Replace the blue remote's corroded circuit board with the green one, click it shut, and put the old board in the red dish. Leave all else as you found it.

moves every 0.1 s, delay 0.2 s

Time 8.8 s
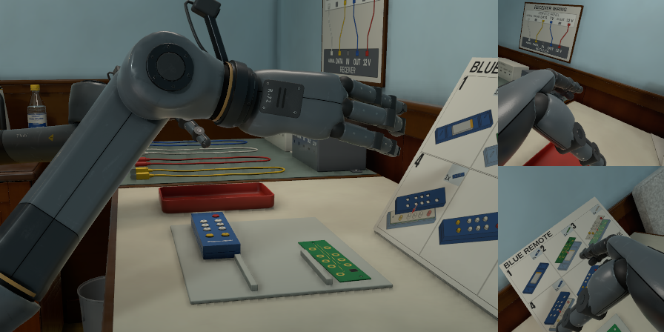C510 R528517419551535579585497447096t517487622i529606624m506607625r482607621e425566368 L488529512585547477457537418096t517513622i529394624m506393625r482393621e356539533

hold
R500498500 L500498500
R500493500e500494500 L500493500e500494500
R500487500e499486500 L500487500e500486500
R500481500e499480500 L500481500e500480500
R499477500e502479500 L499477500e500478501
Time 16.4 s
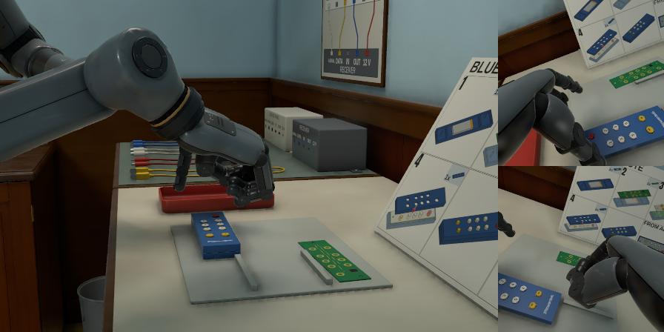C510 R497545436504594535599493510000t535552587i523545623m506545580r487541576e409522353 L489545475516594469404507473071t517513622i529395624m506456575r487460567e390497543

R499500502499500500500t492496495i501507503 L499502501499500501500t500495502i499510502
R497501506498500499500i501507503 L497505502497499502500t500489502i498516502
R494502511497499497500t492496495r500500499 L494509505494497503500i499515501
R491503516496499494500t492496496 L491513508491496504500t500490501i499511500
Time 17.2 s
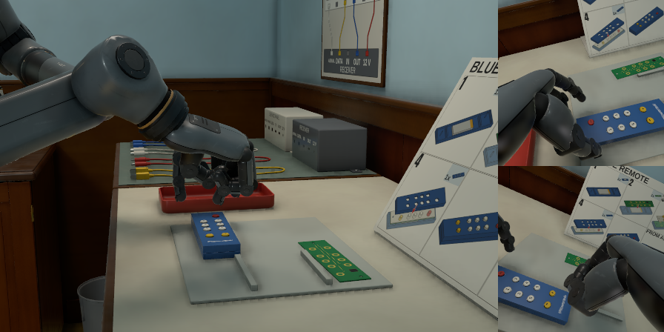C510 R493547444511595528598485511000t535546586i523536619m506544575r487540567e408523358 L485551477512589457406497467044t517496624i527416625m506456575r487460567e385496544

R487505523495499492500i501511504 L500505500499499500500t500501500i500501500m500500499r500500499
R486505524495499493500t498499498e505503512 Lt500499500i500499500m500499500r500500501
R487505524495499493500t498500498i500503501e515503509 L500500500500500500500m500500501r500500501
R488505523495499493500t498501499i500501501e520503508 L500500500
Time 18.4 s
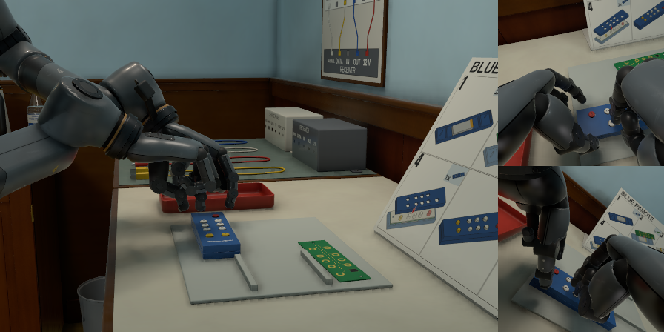C510 R482554464533594512592465518000t524544581i524548624m506544575r487540567e418526368 L484555478511588454406494466036t517489624i527418625m506456575r487460567e383496544

hold
L500501500
R501502500 L500503500
R501503500 L500505500
R501504500 L500507500
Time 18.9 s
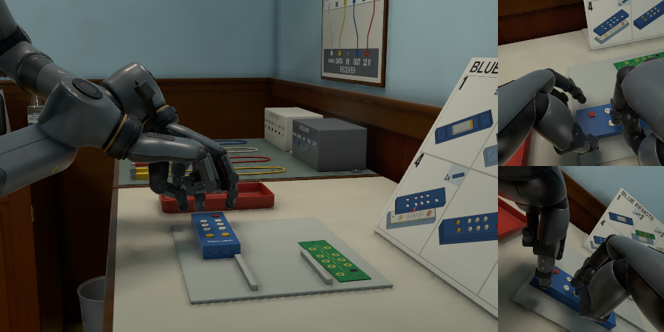C510 R482554464533594512592466518000t524544581i523547624m506544575r487540567e418526368 L484555478511588454406494466036t517489624i527418625m506456575r487460567e383496544

R501505500 L500509500
R500505500500500501500 L500509500
R500504500 L500507500
R500503500 L500505500
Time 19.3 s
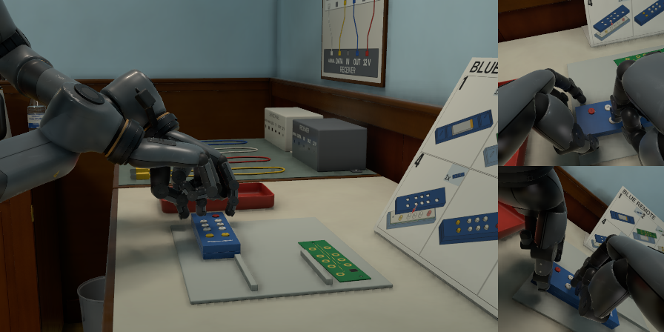C510 R482556464533594512592466518000t524544581i523547624m506544575r487540567e418526368 L485559478511588454406494466036t517489624i527418625m506456575r487460567e383498543

R500502500 L500503500t500496500i500505500
R500501500 Lt500490500i499511500
R500501500 Lt500489500i499512500
Lt500499500i500501500
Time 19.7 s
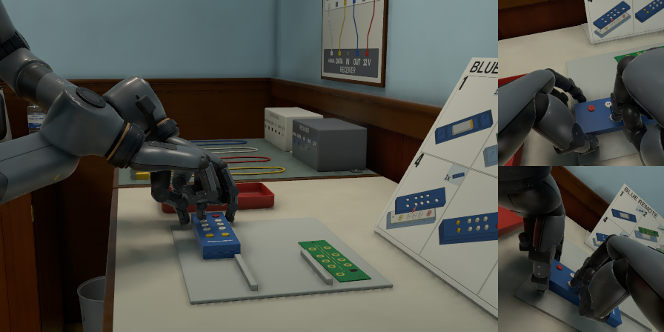C510 R482557464532594512592466518000t524544581i523547624m506544575r487540567e418526368 L485560478511588454406494466033t517488624i527421625m506456575r487460567e383499542

Lt501490498i499512497m500500498r500500498
Lt502478495i498523493m500501497r500500497
Lt503468491i498532489
R500501500 Lm500500497r500500497
R500504500 Lt504466491i497532489m500500497r500500497
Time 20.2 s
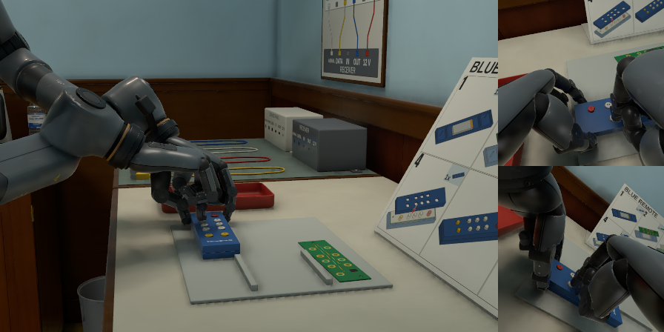C510 R482557464532594512592466518000t524544581i523547624m506544575r487540567e418526368 L485560478511588454406494466028t516485624i526425625m506457573r487460565e383499542

R500507500 Lt505467491m500500497r500500497
R500508499 Lt506467491m500500497r500500497
R500510499
Lm500500497r500500497
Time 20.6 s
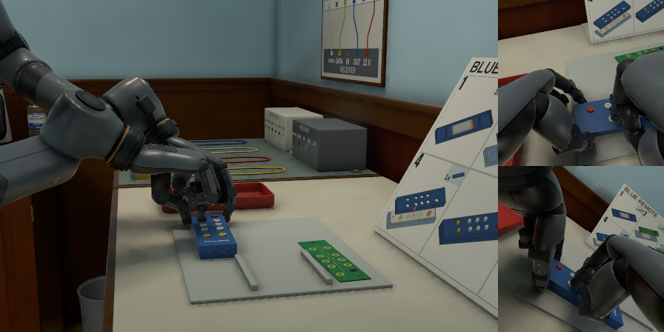C510 R483558464533594512592466518000t524544581i523547624m506544575r487540567e418526368 L484560478511588454406494466026t515484623i526425625m506457570r487460561e383499542

R500511499
R500512499 Lm500500497r500499498
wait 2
Lt507468492m500499498r500499499
L501499500
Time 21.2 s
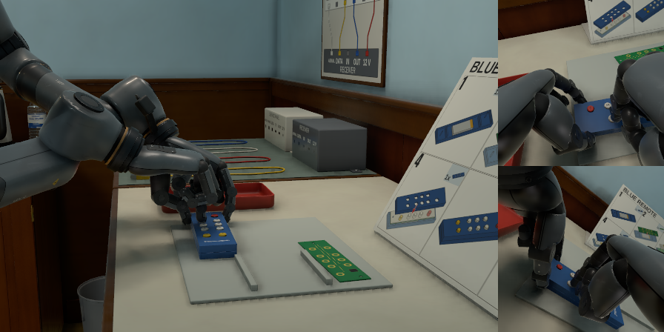C510 R482558464533593513592465518000t524544581i523547624m506544575r487540567e418526368 L484560478511588454406494466026t515483623i526425625m506457565r487459558e383499542

L501498500
L501497500
L501496500
L501498500
L501497500e502496503
L501496500
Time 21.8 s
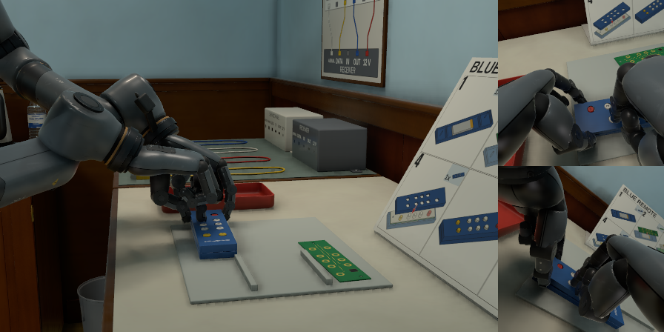C510 R482558464533593513592465518000t524544581i524548624m506544575r487540567e418526368 L484560478511588454406494466027t515484623i526425625m506456563r487458557e383499542

Ri500499500 L501496500
hold
Lt508467491m500499500r500499500
hold
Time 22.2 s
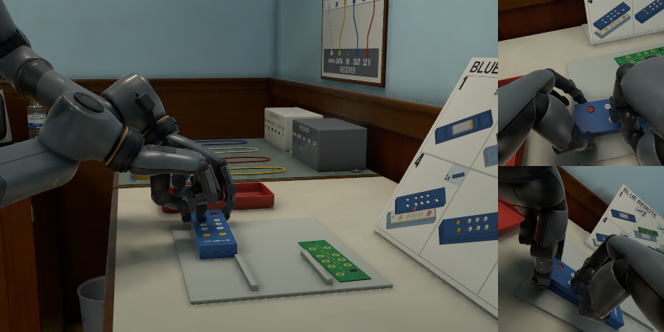C510 R482558464533593513592465518000t524544581i523547624m506544575r487540567e418526368 L484559478511588455406494466027t515484623i526425625m506456563r487458557e383498542

hold
R500508499
R500505499
R501498496
R502492491 L500497500
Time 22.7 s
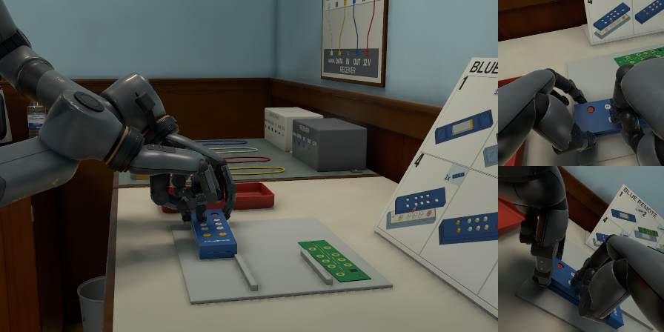C510 R482558464533594513592465518000t523543581i524547624m506544575r487540567e418526368 L484559478511588454406494466028t515484623i526425625m506455563r486457557e383498542

R505490480 L499498501
R509489469 L499498501
R512491461 L499494500
R513493457500500501500e499489462 L500489500
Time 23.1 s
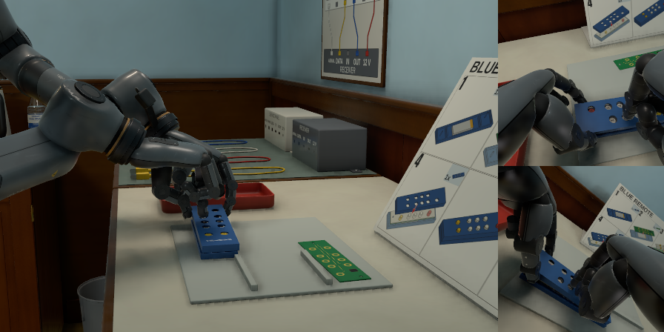C510 R484555458532594512592466518000t523543581i523547624m506544575r487540567e417526365 L485558478511588454406494466028t517484624i526425625m506455563r486457557e383497543

R512495458502502504500e498487465 L501484501
R511496462503503506500e496488471 L503480502
R511497468505504509500e495490479 L510481506
R510498471506505512500e496492484 L519484509
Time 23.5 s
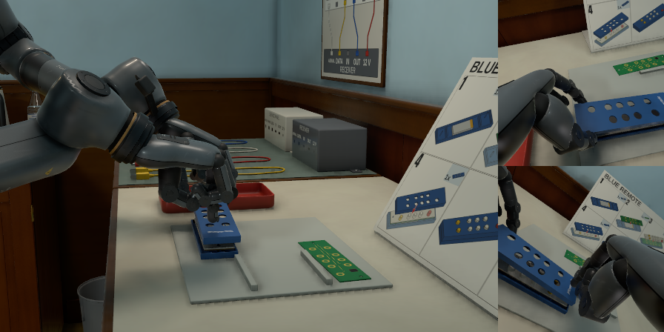C510 R489552440528595514594470516000t523543581i523547624m506544575r487540567e415521350 L485552478511588454406494466028t517484624i526425625m506455563r486457557e384495544

R510498472506506513500e497492486 L529490514
R510498473506506512500e498492487 L533499517500499500500
R509498474506505512500e499491487 L529507514
R508498476505505511500e500492488 L521512511
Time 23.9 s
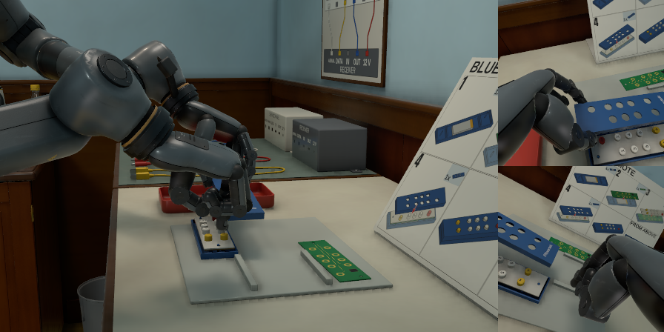C510 R493551428513597521599485507000t523543581i523547624m506544575r487540567e413517341 L494546483511588454406494466028t517484624i526425625m506455563r486457557e390492547

R505498481504504509500 L511514506
R503499488502502506500 L505515503
R502499494 L501512501
R501500498500501500500 L500507500
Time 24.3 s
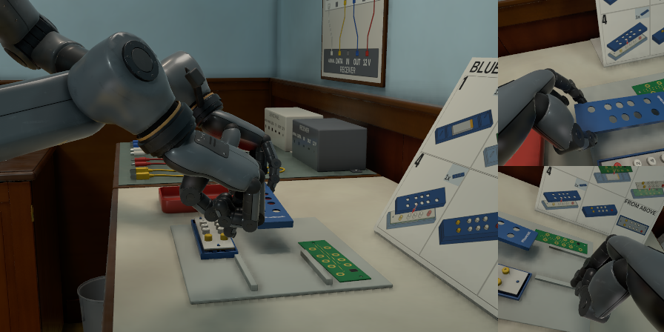C510 R495550419500596528600500500000t523543581i523547624m506544575r487540567e413514336 L502552486511588454406494466028t517484624i526425625m506455563r486457557e396493546

R500500500 L500503500
R500500500500500500500
R500500500
hold
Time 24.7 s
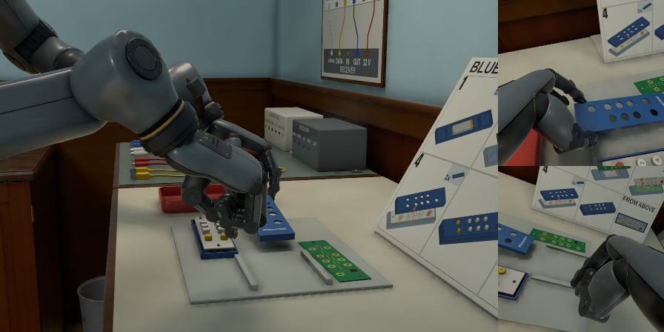C510 R495550418499596528600501499000t523543581i523547624m506544575r487540567e413513335 L502555487511588454406494465026t517483623i526426625m506455563r486457557e396495544

Ri500501500
Rt500501505i501509503
Rt498492528i502523505
Rt495468542i504543503
Rt494449535i505549498
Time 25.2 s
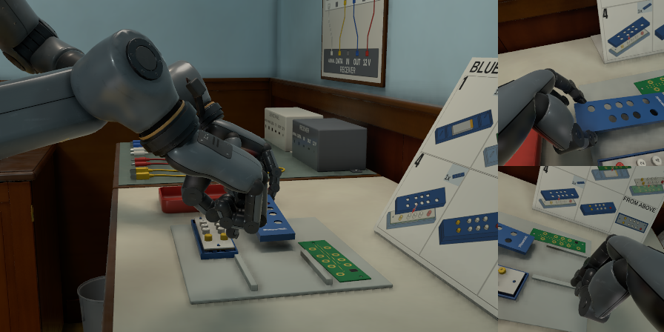C510 R495550418499596528600501499000t523544583i524551625m506544575r487540567e413513335 L502554487511588454406494465026t517483623i526426625m506455563r486457557e396495544

Rt496454516
Rt498471500i502520495
Rt500488497
hold
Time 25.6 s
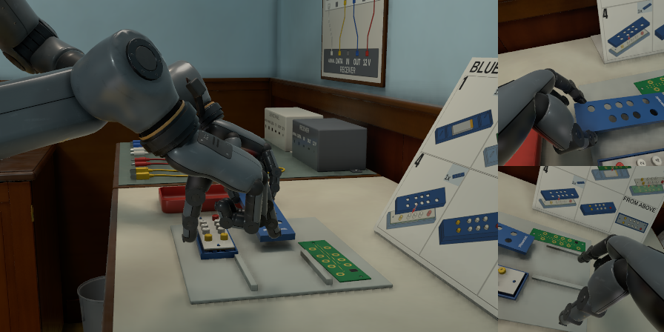C510 R495550418499596528600501499060t517495624i529601625m506544575r487540567e413513335 L502554487511588454406494465026t517483623i526426625m506455563r486457557e396495544

Rt500497499
hold
Rt499502501i500502500
Rt500512502i500496500 L500501500
Rt500511502i499490500 L500503500
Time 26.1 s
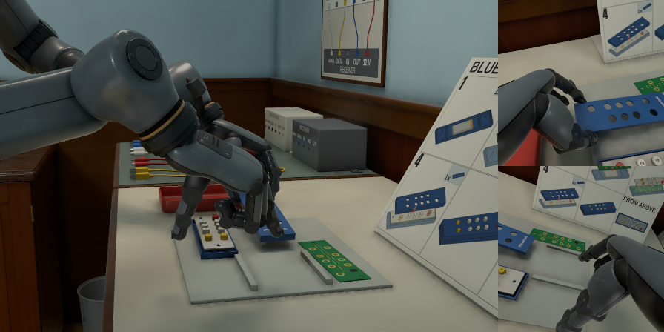C510 R495550418499596528600501499069t517487622i529601625m506544575r487540567e413513335 L502554487511588454406494465026t517483623i526426625m506455563r486457557e396495544

R500500500501501499500t500513501i499488500 L500505499
Ri499490499 L500508499500501500500
Ri499489500 L500509499
Ri499488500 L500509500500501500500
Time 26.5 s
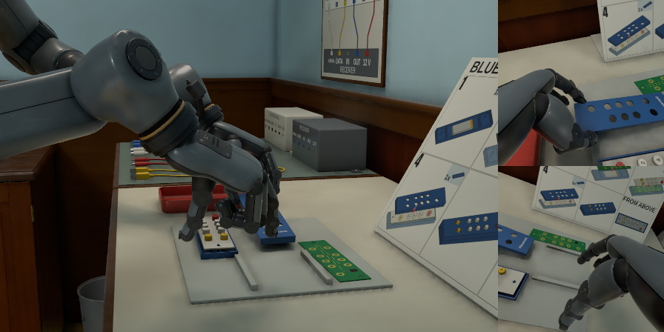C510 R495550418500596529600501499054t517498624i528592625m506544575r487540567e413513336 L503556487511588454406494465026t517483623i526426625m506455563r486457557e396496544

Rt500502498i499487500 L500508500
Rt500508499i499488500 L500507500
Rt500510500i499493500 L500505500
Rt500510500i500495500 L500503500t504469492i497530490
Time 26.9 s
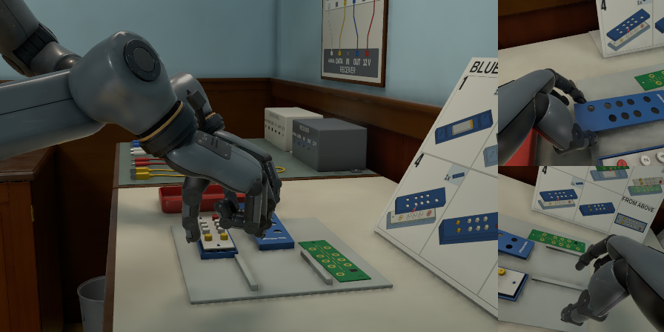C510 R495550418500596529600500498040t517504624i526578625m506544575r487540567e412513336 L503559486511588454406494467026t517483623i526426625m506455563r486457557e396497543

Rt500510500i500496500 Lt502485498i499515497
Rt500509500 L499501500t501500500i500500501
Rt500502500i500499500 Lt501501500i500499500
Rt500507499i499491498m500500498r500500499 Lt501501500i500499500
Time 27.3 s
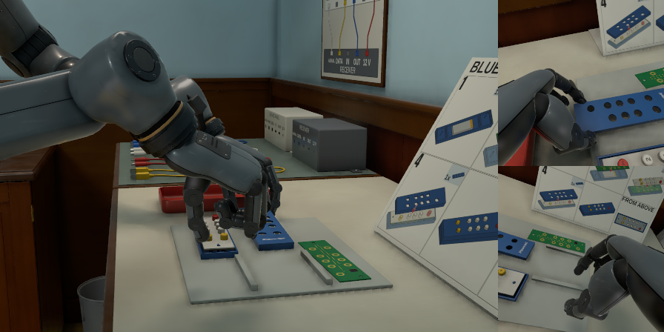C510 R495550418500596529600500498025t517516624i526569625m506544575r487540567e412513336 L503561486511588454406494467027t516483623i526426625m506455563r486457557e396498542

Rt500502500i500500499m500500499r500500499 Lt500501500i500499499
Rt500505500i500501500r500501500 Lt500502500i500498500
Rt500507499i500497499r500500499 Lt500505500i500494500m500501505r500502504
Rt501515496i499486496m500500497r500500497 Lm500500506r500502506
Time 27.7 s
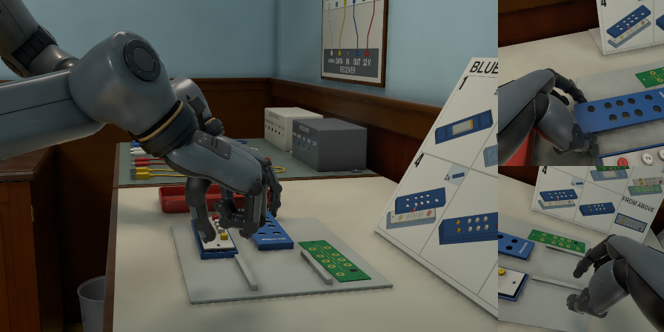C510 R495550418500596529600500498015t517522623i525563624m506544574r487540566e412513336 L502561486511588454406494467031t517486624i526423625m506455563r486457557e396498542

Rt500502500i500499500m500500501r500499500 Lt500502500i500497500m500500506r500502507
Rt500496501i501507502 Lt500499500i500501500m500500506r500501505
Ri501511503r500500502 Li500501500m500501505r500500504
Lm500501504
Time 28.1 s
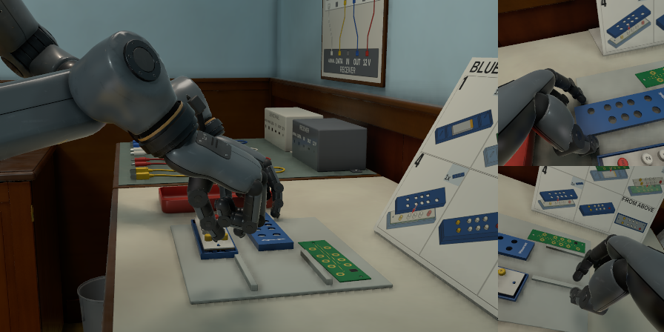C510 R495550418500596529600500498001t518533621i524557622m506544573r487540564e412513336 L502561486511588454406494467038t517490624i527418625m506455569r487459562e396498542

hold
Lr500500501
hold
L500499500
L500497500
L500493500
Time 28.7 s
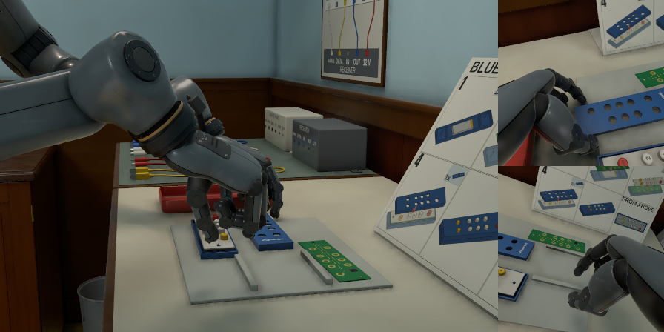C510 R495550418500596529600500498014t517525623i525568625m506544575r487540566e412513336 L503561486511588454406494467035t517489624i527419625m506456574r487459567e396498542

L500488500
L499484497501500500500
L496482492502500500500e502492505
L491484485505500501500t500496500i500505500e503497502
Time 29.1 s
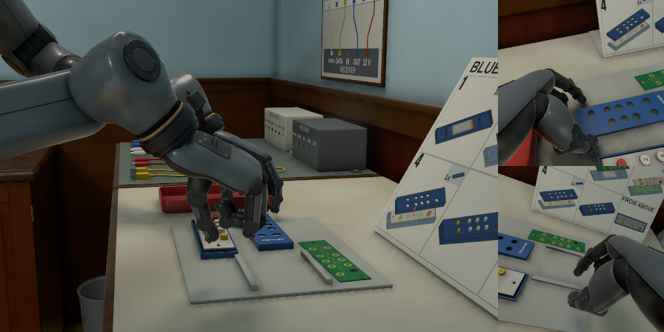C510 R495550418500596529600500498014t517525623i525568625m506544575r487540566e412513336 L502558486511588454406494467035t517489624i527419625m506456574r487459567e396497543

L487489478509499502500e505505496
L484495473512499503500t500496500
L484497471515498504500t500497500i500504500
L483499471516498504500t500489499i499512498m500500498r500500498
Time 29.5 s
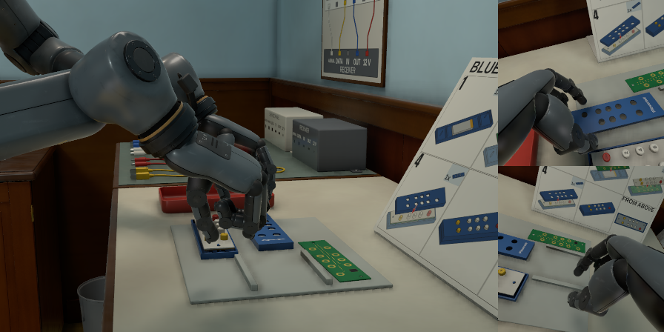C510 R495550418500596529600500498014t517525623i525568625m506544575r487540566e412513336 L499552481510592461406495465031t517487624i526422625m506456574r487459567e397496543

L484500472515499503500t500499500i500502500m500500501r500501500
L485502475512499503500i501497500m500500501
L488505480508499502500r500500501
L492506486504499501500
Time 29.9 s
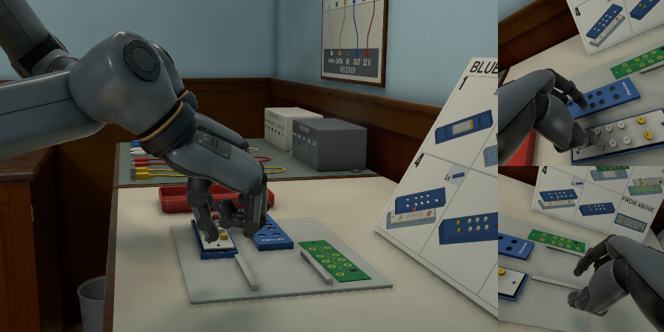C510 R495550418500596529600500498014t517525623i525568625m506544575r487540566e412513336 L491552470506598482407499462020t517479623i526431624m506456574r487460566e404503536

L496505493502500501500
L498504498
hold
hold
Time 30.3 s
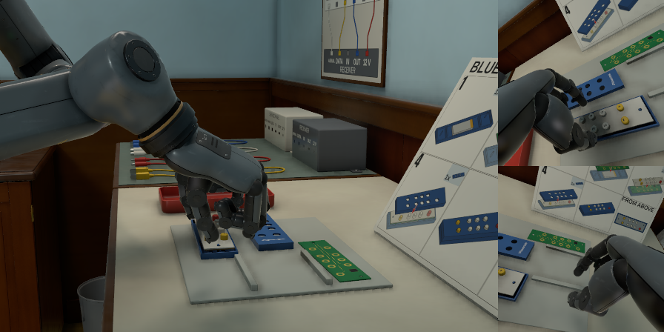C510 R495550418500596529600500498014t517525623i525568625m506544575r487540566e412513336 L487554464504599490408500461027t517484624i526424625m506456575r487460567e407507531

hold
L500501499
L500503499
L499505500e500498502
L499506500499501500500
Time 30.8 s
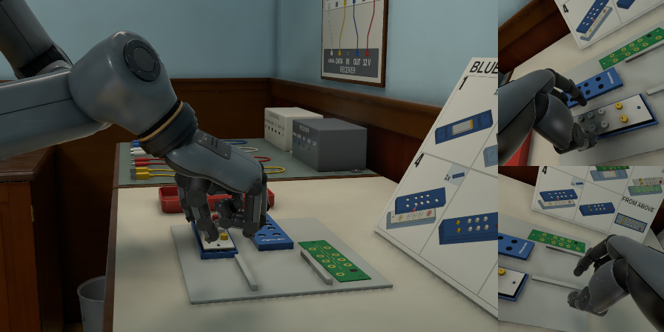C510 R495550418500596529600500498014t517525623i525568625m506544575r487540566e412513336 L487555463504599491408500461027t517484624i526424625m506456575r487460567e407507531

L500507500
L499507500
L499505499
hold
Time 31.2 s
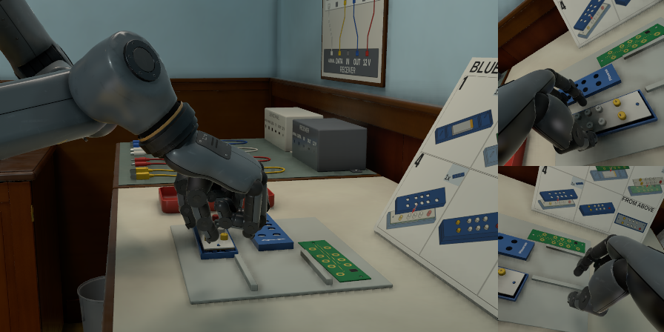C510 R495550418500596529600500498014t517525623i525568625m506544575r487540566e412513336 L487557464504599490408500462027t517484624i526424625m506456575r487460567e406507531

L500501500
Lt500496500i500503500
Lt500491500i499508500
Lt500494500i500506500
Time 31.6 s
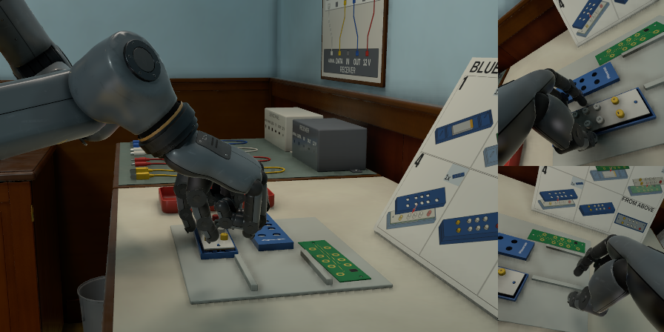C510 R495550418500596529600500498014t517525623i525568625m506544575r487540566e412513336 L487558463504599490407500462027t517484624i526424625m506456575r487460567e406507531

Lt500495499i500504499m500500498r500500499
Lt500495499i500504499m500500497r500500497
Lt500495499i500504499
Lm500500497r500500497
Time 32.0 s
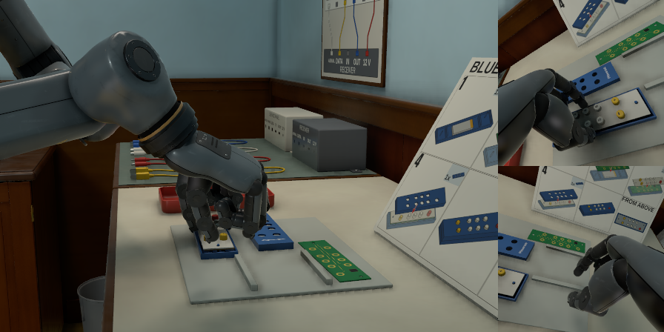C510 R495550418500596529600500498014t517525623i525568625m506544575r487540566e412513336 L487558463504599490407500462017t517477623i526430624m506456574r487460566e406507531

Lm500500497r500500497
Lm500500497r500500497
Lm500500497
Lm500500497r500499498
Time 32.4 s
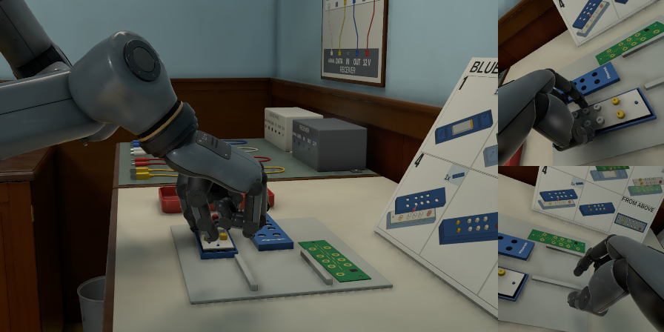C510 R495550418500596529600500498014t517525623i525568625m506544575r487540566e412513336 L487558463504599490408500462016t517476623i526431624m506456570r487460562e406507531

hold
L500499500
L500497500
L500494500
L500492500
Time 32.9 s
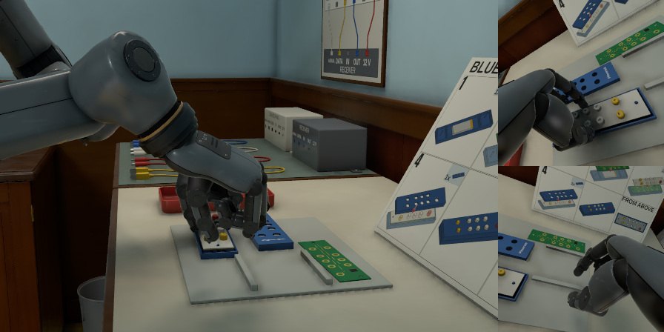C510 R495550418500596529600500498014t517525623i525568625m506544575r487540566e412513336 L487558463504599490408500462016t517476623i526431624m506456567r487459560e406507531

L500489503
R499500501 L499486507499500500500
R498500506499500500500 L496487517498500499500
R497500512497500500500 L493491527497500499500e481484522
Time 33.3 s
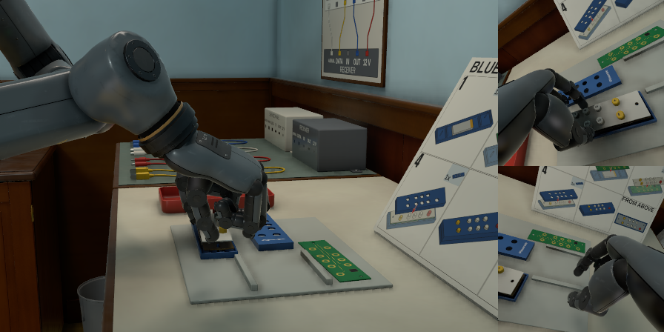C510 R495550418500596529600500498014t517525623i525568625m506544575r487540566e412513336 L487555464504599490407500462016t516476623i526431624m506456567r487459560e406506532

R496500522495500500500 L490494535496500499500e474478526
R495500531493501500500 L489496540496500498500e468474526
R494501535492501500500 L489497542496499498500e466470525
R493501537491500500500 L490497542496499498500
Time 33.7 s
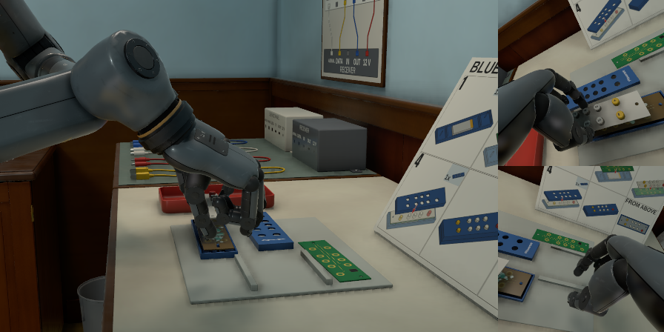C510 R494550423500597525600500498014t517525623i525568625m506544575r487540566e415516340 L484551474505599486407499462016t516476623i526431624m506456567r487459560e399500540

R493501538491500501500 L490496541496500498500
R493501538492500501500 L489497541495500498500
R493501537492500500500 L490497540495500498500
R493502535492500500500 L490497537496500498500
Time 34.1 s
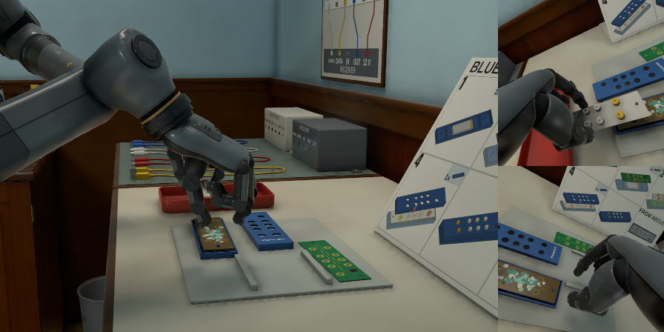C510 R492551438500599513600500497014t517525623i525568625m506544575r487540566e424523356 L480549492508598480408500462016t516476623i526431624m506456567r487459560e385486550

R494505532494500500500e514502532 L493498528
R496508527496500500500 L495499518498500499500
R497511519 L498499508
R498512512 Lt502496500i500504500
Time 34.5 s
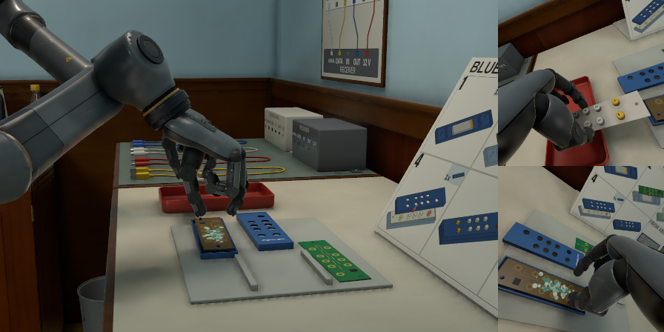C510 R489552453500600501600500497014t517525623i525568625m506544575r487540566e431526372 L477548507511596474408500462016t516476623i526431624m506456567r487459560e375473554

R499510505e504500500
R499506502e507499496
R500503500 Lt501495499i499506499
L500500500
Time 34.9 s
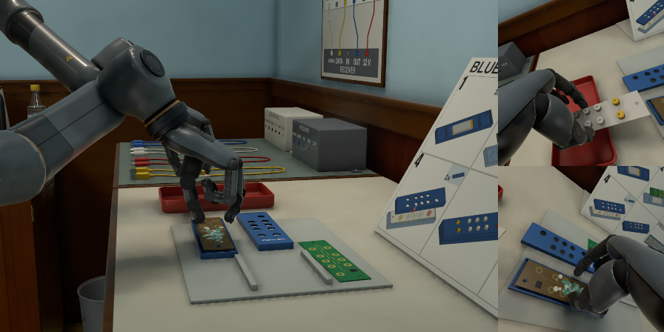C510 R488556459500600500600500497014t517525623i525568625m506544575r487540566e433526377 L476548509511596473408500462016t517476624i526431625m506456567r487459560e374470554

hold
hold
R500501499
hold
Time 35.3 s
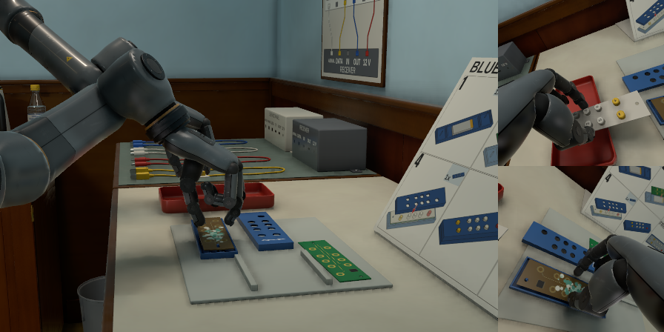C510 R488557459500600500600500497014t517525623i525568625m506544575r487540566e434526376 L476548509511596473408500462016t517476624i525431625m506456567r487459560e374470554

R500502499
R499503499
R499504499
R500505500
